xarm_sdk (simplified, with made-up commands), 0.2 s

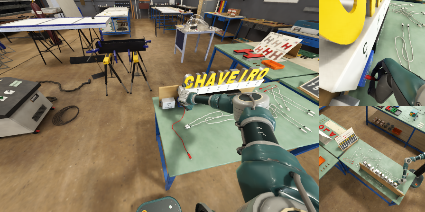R 684 -324 50, 49 24 -84, -3 -96 -29, 3, tips 14 34 106, 18 59 110, 7 45 63, -10 43 56, -22 42 51. Base. Head -11 46. Camera 133 -21 666, 68 -14 -72, -20 -98 0
arm.set_servo_cartesian([683.8, -324.0, 49.9, -160.8, -27.4, -11.2])
arm.set_gripper_position(28)
arm.move_thumb(14.1, 33.9, 105.5)
arm.move_index(18.1, 59.1, 109.6)
arm.move_middle(6.7, 45.1, 62.6)
arm.move_ring(-10.2, 43.3, 55.6)
arm.move_little(-21.9, 41.7, 50.6)
base.move(0.0, 0.0, 0.0)
head.move(-11.5, 45.8)

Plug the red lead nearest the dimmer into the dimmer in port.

arm.set_servo_cartesian([683.9, -323.7, 49.5, -160.8, -27.4, -11.1])
arm.set_gripper_position(93)
arm.move_thumb(15.1, 28.4, 106.6)
arm.move_index(17.1, 66.1, 108.1)
arm.move_middle(6.7, 44.1, 66.2)
arm.move_ring(-10.2, 42.3, 57.1)
arm.move_little(-21.9, 40.7, 51.6)
base.move(-0.1, 0.0, 0.0)
head.move(-11.4, 45.8)
